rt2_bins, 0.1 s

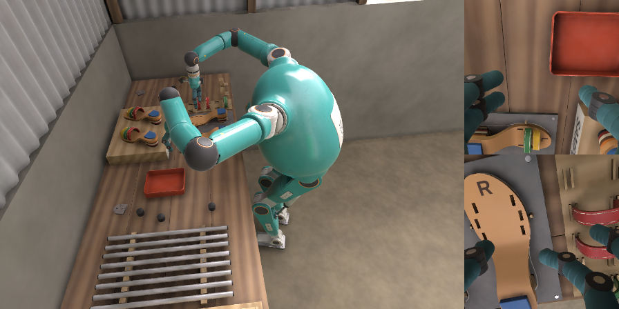R 498 -162 108, 1 1 -100, 21 -98 -1, 68, tips 0 -56 146, 12 54 146, -12 4 145. L 385 294 200, -1 0 -100, 95 32 -1, 73, tips 0 46 145, 12 -44 146, -12 -44 147. Base. Camera -45 1010 956, 21 -67 -71, -97 -25 -4

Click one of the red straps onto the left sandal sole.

0 133 110 125 128 128 128 118 128 128 128 128 128 128 128 128 128 128 128 128 128 128 128 108 128 128 128 128 128 128 128 128 128 128 128 128
